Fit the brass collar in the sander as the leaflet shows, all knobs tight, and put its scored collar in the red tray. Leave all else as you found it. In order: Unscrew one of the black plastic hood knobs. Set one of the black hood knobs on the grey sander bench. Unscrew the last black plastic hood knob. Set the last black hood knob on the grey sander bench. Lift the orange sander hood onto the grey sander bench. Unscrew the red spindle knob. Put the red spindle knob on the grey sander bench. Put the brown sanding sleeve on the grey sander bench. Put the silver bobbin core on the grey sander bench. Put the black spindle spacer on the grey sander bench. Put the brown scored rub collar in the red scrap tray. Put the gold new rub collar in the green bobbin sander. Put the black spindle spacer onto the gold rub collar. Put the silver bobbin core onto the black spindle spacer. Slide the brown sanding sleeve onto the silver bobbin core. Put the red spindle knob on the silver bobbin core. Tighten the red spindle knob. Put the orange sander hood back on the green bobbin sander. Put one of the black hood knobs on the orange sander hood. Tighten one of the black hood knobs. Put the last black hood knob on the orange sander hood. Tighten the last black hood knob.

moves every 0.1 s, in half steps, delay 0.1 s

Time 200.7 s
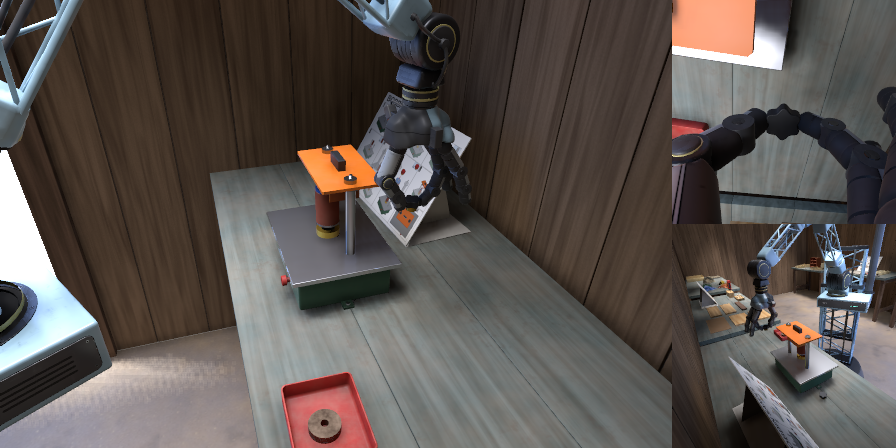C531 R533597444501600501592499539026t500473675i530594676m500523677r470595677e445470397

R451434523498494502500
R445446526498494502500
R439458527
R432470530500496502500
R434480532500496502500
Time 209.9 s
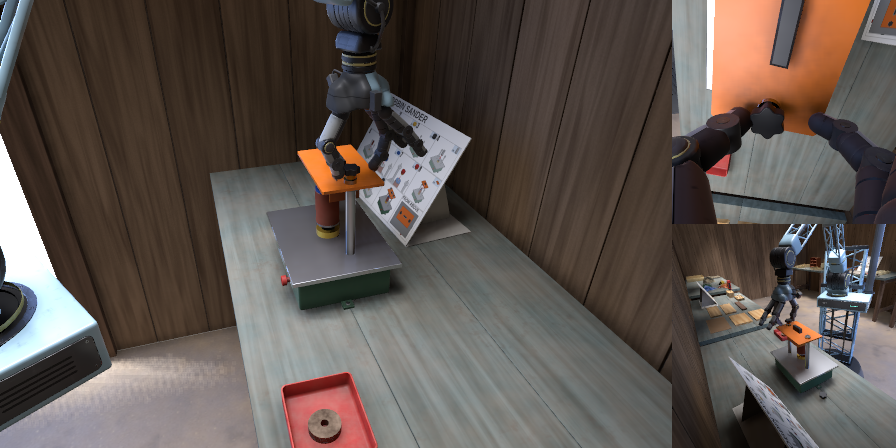C531 R510592458500600500589500546054t500457676i530622659m500535678r470624657e432464398

R497500523t500508499
R496500541t500509499
R509500547t500510499
R528500536t500511498
R543500514t500510498
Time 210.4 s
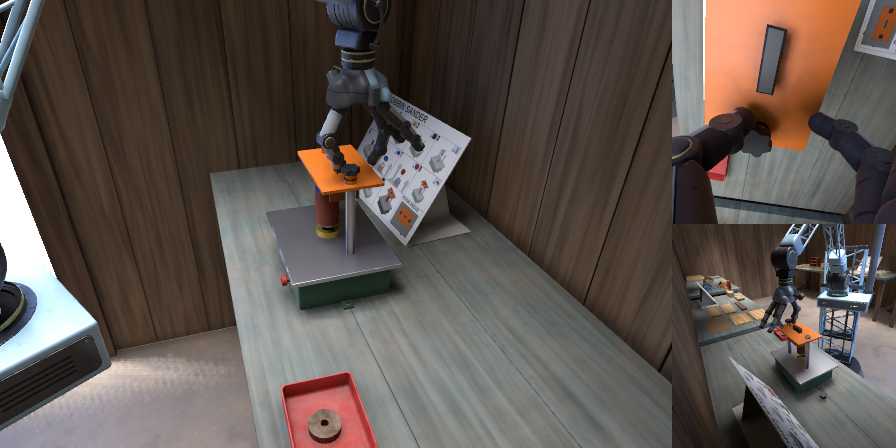C531 R512592467500600500589500545049t500462676i530622659m500535678r470624657e435467403

R547500491
R542500468
R531502451t500501500
R510502446t500497501
R489502451t500494502
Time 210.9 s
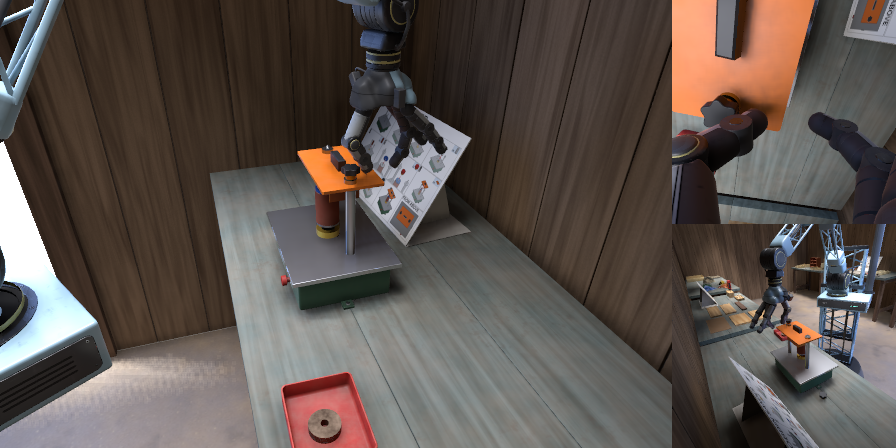C531 R521592459500600500589500545039t500472674i530622659m500535678r470624657e439468401

R468500464t500492502
R457500482t500492502
R453500507t500491502
R454500529t500491501
R464502554t500493501
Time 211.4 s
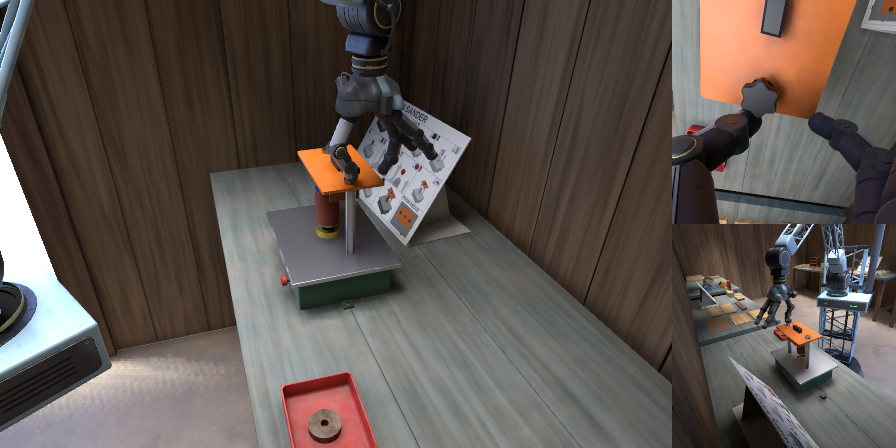C531 R512592455500600500589500546051t500460677i530622659m500535678r470624657e433464397

R481502563
R508502551t500503500
R527500534t500505499
R541500514t500505499
R545500493t500506499
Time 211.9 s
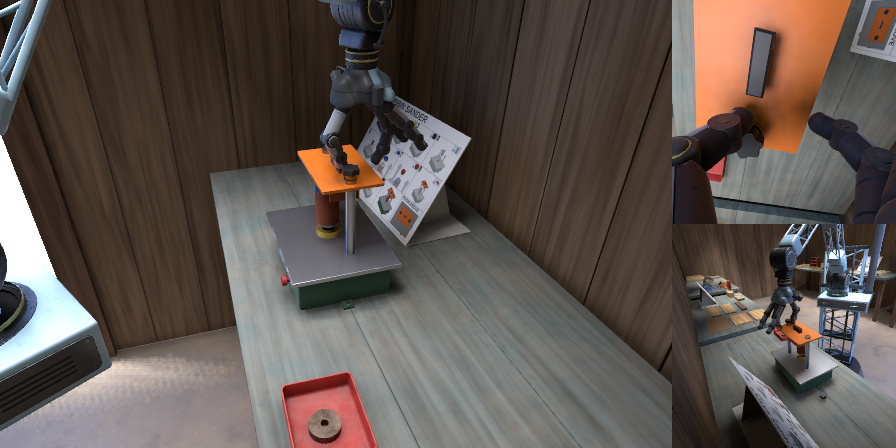C531 R514592468500600500589500545053t500458676i530622659m500535678r470624657e436468404

R544500469t500506499
R537502448t500505499
R515504437t500499501
R492502447t500495502
R489500465t500493502
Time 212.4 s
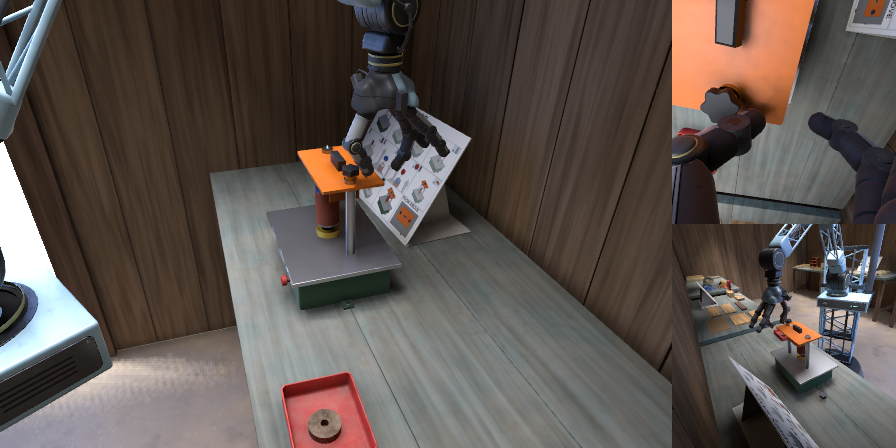C531 R521592457500600500589500545042t500470675i530622659m500535678r470624657e438467399

R496500476t500492502
R477500481t500493501
R447498484t500498500
R432498504
R439500525
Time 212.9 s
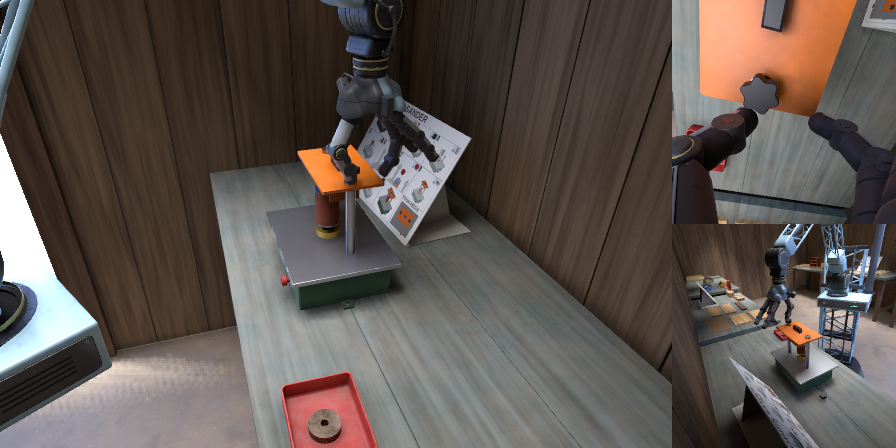C531 R511592453500600501589500545049t500462676i530622659m500535678r470624657e432463396

R465502523
hold
R500500498
hold
hold
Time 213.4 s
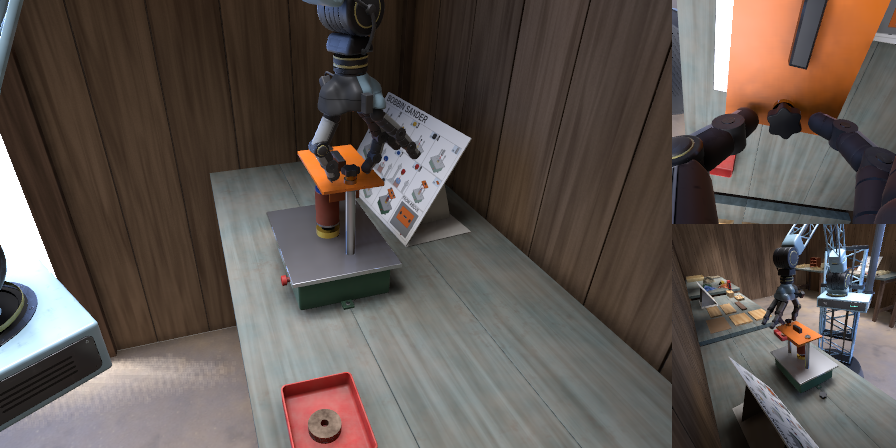C531 R506592456500600500589500545049t500463676i530622659m500535678r470624657e430462396

hold
R509498505
R516498514
R515500534
R511500549
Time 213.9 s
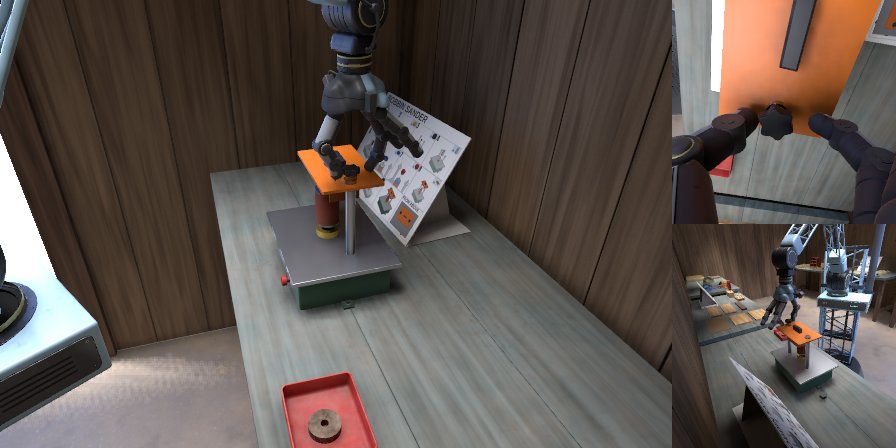C531 R509592460500600500589500545051t500461676i530622659m500535678r470624657e432464398

R518500550
R534502535t500505499
R546500509
R547500489t500505499
R539500464
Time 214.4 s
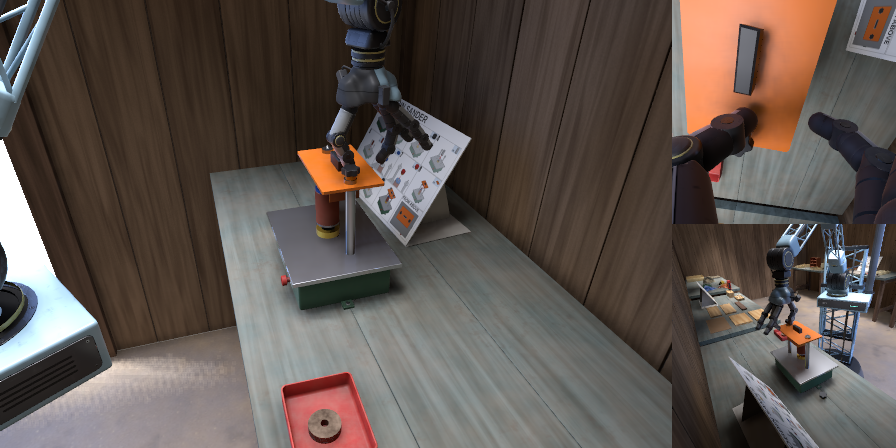C531 R517592467500600500589500545047t500465675i530622659m500535678r470624657e438469404

R531502447
R524502458
R517502477t500492502
R498500474t500493502
R477498455t500496501
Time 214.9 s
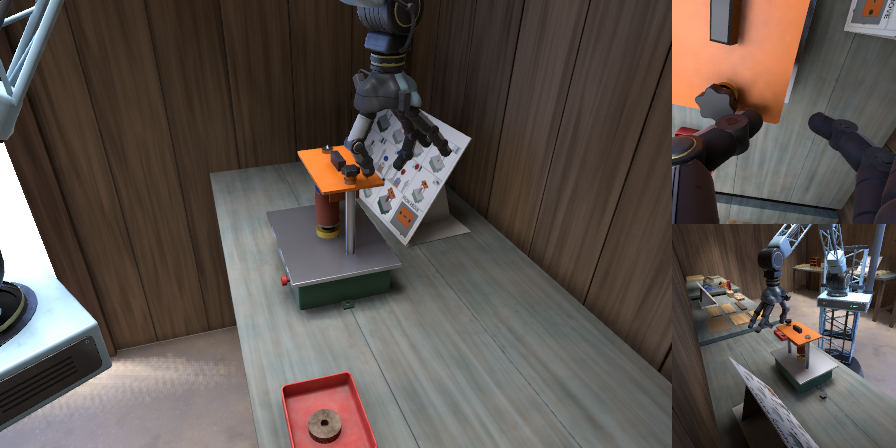C531 R522592458499600500589500545046t500465675i530622659m500535678r470624657e439468400

R455496458
R442498480
R437500509
R443500527
R467500523
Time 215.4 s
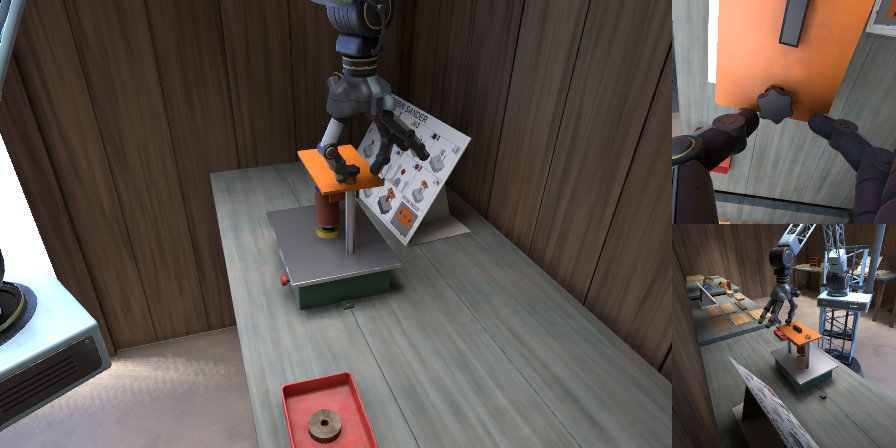C531 R508592455500600500589500545048t500463676i530622659m500535678r470624657e430462396

hold
hold
hold
R498500500500502500500
R500500500500500500500
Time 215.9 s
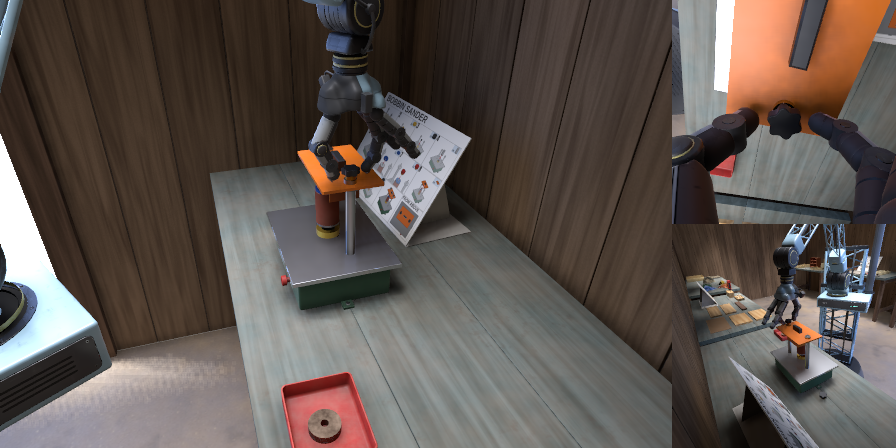C531 R506592456500600500589500545048t500463676i530622659m500535678r470624657e429462396

R500500500500470500500
R500500500500436500500t500502500i500502498m500499500
R500498500500424500500t500505500m500495500
R500498500500430500500t500509500m500492500
R500500500500456500500t500511500m500489500
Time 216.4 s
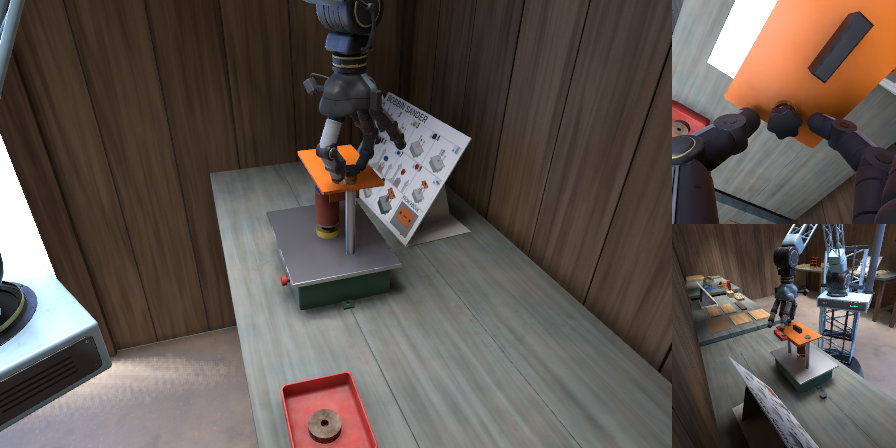C531 R506592457500600500556500583041t500467676i530622660m500531678r470624657e432462393

Rt500508500m500493500
Rt500507498i500502498m500490497r500498502
Rt500516494i500499501m500475490r500495504
Rt500525489i500495504m500461481r500493506
R500500500500504500500t500526488i500493506m500460480r500492506
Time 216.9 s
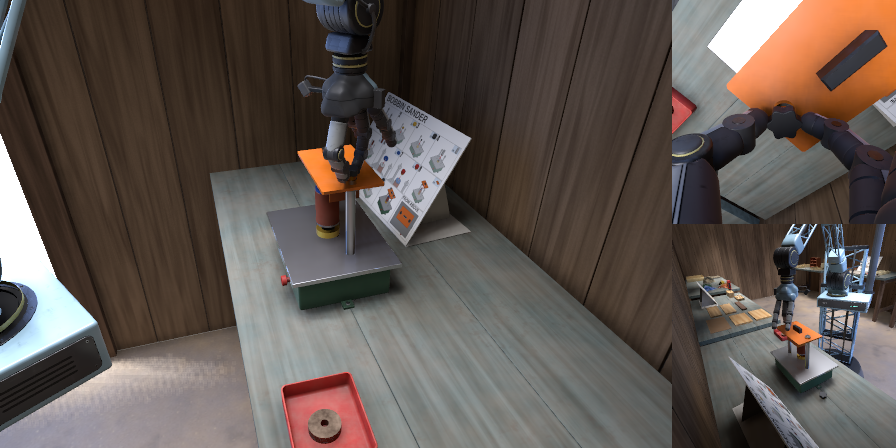C531 R506592457500600500550500587029t500473675i530619662m500525677r470621660e432462393

R500500500500522500500t500528488i500492506m500459480r500492506
R500498500500542500500i500492506r500492506
R500498500500550500500t500527489i500493505r500492505
R500498500500552500500i500494504r500492505e497502505
R500498498500552500500t500525490i500497502m500462482r500492505
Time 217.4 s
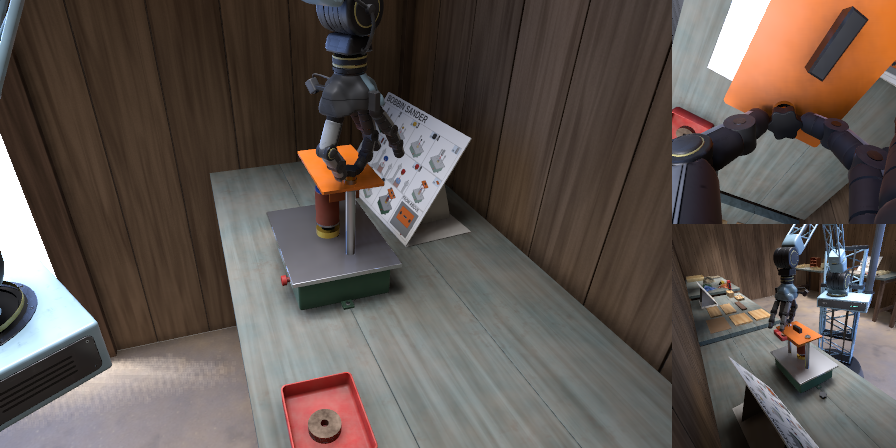C531 R506592457500600500577500564028t500474675i530609670m500525677r470609668e431462394

R500498498500552500500i500498501m500461482r500492505
R500498498500552500500t500527489i500498501m500459480r500492504
R500498498500552500500r500492504
R500498498500554500500i500497502r500493504
R500498498500552500500
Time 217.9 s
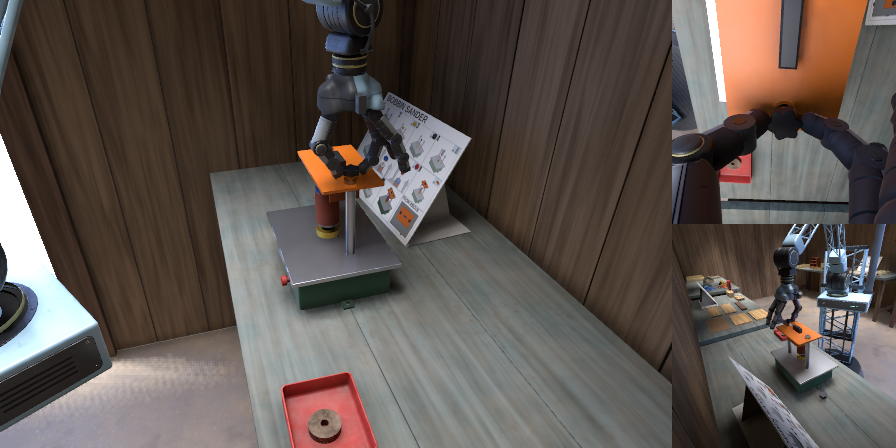C531 R506592457500600500598500520027t500475675i530605672m500525677r470598675e429462397

R501498494500538500500
R499498494500526500500
R499498496498520500500t500525489i500501499r500499500
R499498496498518500500
R500498498500518500500
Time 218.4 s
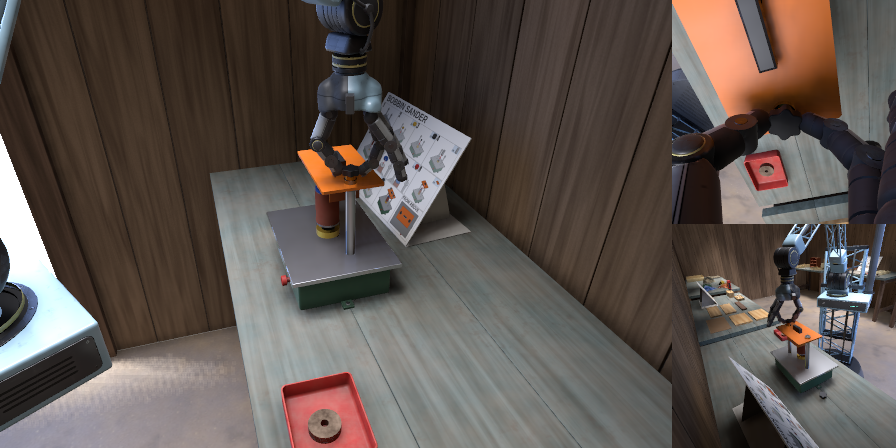C531 R506592457500600500600500495026t500475675i530604673m500524677r470594676e427462399

R500498498500518500500i500498501
R500500500500500500500
Ri500496502
hold
hold
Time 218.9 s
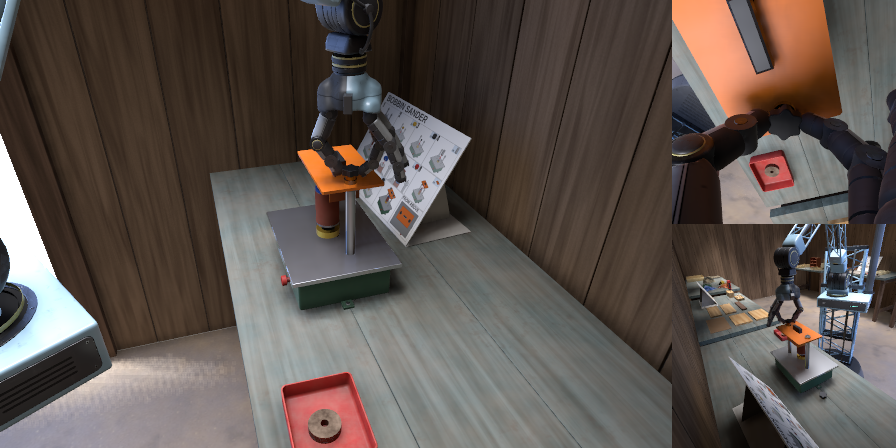C531 R506592457501600500600499492026t500475675i530599675m500524677r470594676e427462399

Ri500497501
Rt500523491m500463483
Rt500511496i500499500m500482494
R500498498t500499500i500502499m500499500
Rm500501500
hold
Rt500500499
Rt500499500m500501500
Rt500493500i500505498m500505500r500506497
Rt500489500i500514491m500509500r500516491
Ri500516490r500517491
Rt500494500i500514490m500504500r500516490
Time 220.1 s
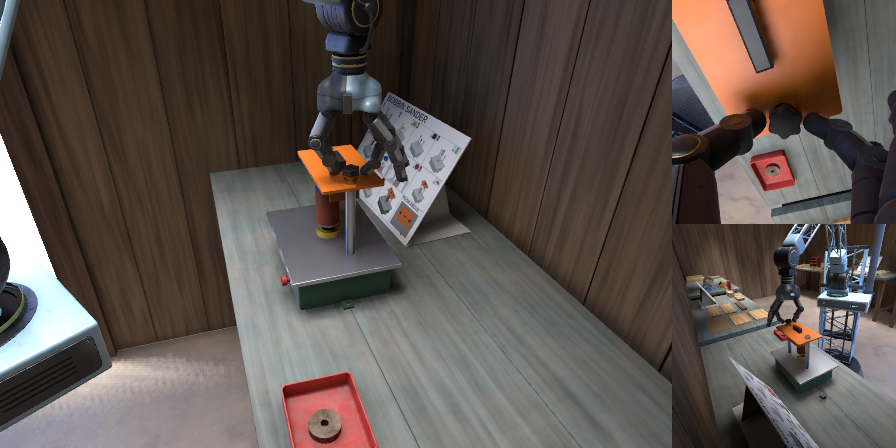C531 R506592457500600500600500492043t500467675i530608670m500533678r470603672e427462399

Rt500498500i500512490r500514490
Ri500508493r500513490
Ri500506495
R500498500i500504497
R500490500r500502498
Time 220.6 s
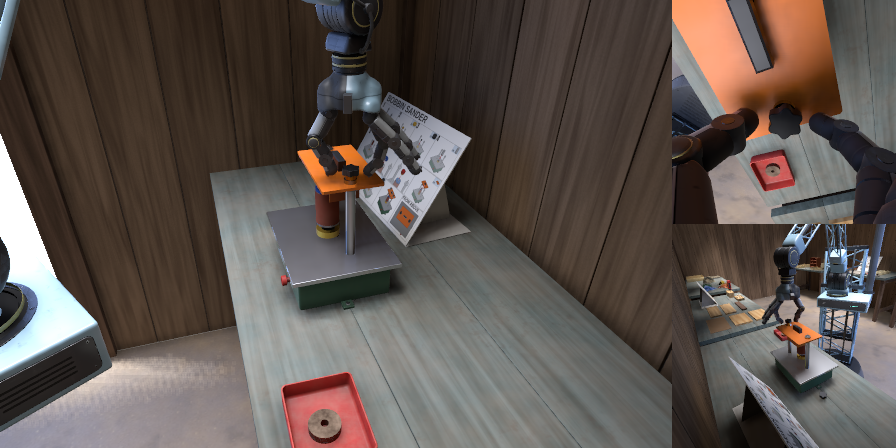C531 R506592457500600500600500492049t500463675i530623658m500535678r470623658e427462399

R500478500t500500501
R499466504500498500500r500501499
R497456509500496500500
R495462521500496500500
R489474534500496500500
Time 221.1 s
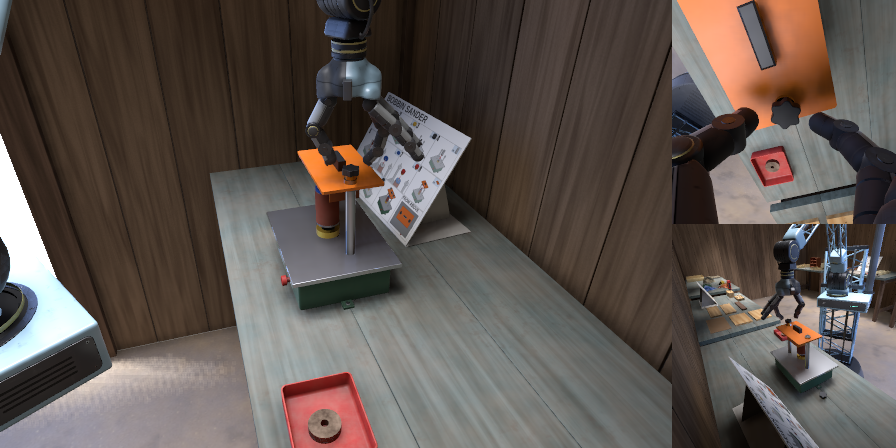C531 R506584458501600500600499493049t500463676i530625657m500535678r470625657e424461397

R484494557500492500500
R477508578500488500500
R472518595500486500500
R469524606500484500500
R468526610500484500500
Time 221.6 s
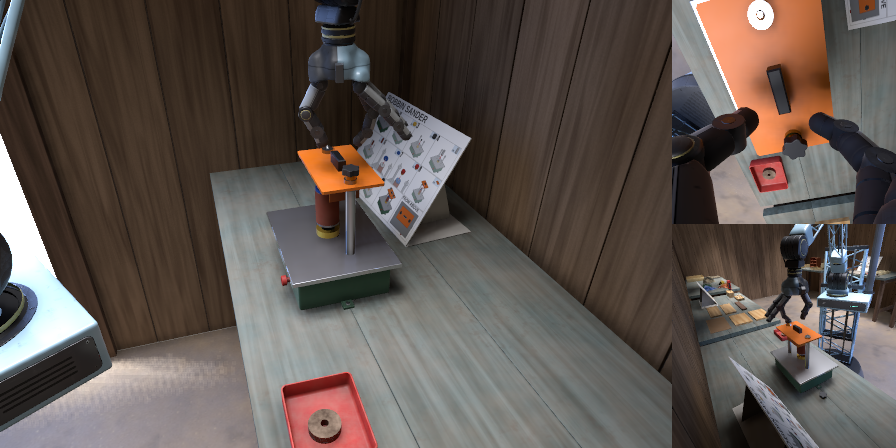C531 R500584478501600500600499503049t500463676i530625657m500535678r470625657e427466407

R466526610500482500500
R466526610502480500500
R466528608502480500500
R468536600502480500500
R473544589502482500500
